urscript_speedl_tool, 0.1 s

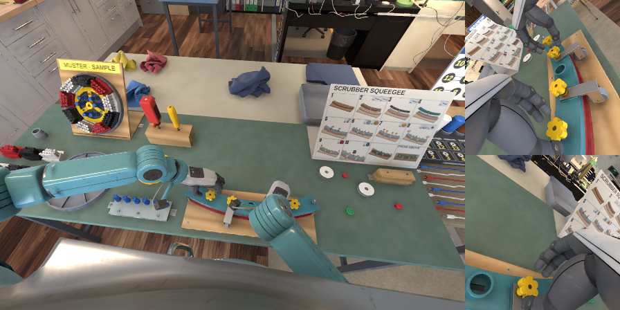R 123 569 220, 2 100 3, 53 -4 85, 38, tips 15 20 125, 24 74 125, 6 74 125. L -78 570 257, 4 100 1, -96 4 -26, 38, tips 15 -20 124, 24 -74 125, 7 -74 126. Base. Camera 681, 0 82 58, 100 0 0

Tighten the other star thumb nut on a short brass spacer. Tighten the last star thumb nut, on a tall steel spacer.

speedl(in_tool([-0.014, 0.016, -0.031, 0.00, 0.05, -1.18]), a=5) # right
rq_move(154) # right
set_thumb([0.000, 0.000, 0.000]) # right
set_index([0.000, 0.000, 0.000]) # right
set_middle([0.000, 0.000, 0.000]) # right
speedl(in_tool([0.013, -0.012, -0.030, -0.04, -0.04, -0.78]), a=5) # left
rq_move(152) # left
set_thumb([0.000, 0.000, 0.000]) # left
set_index([0.000, 0.000, 0.000]) # left
set_middle([0.000, 0.000, 0.000]) # left
set_base([0.000, 0.000, 0.00])
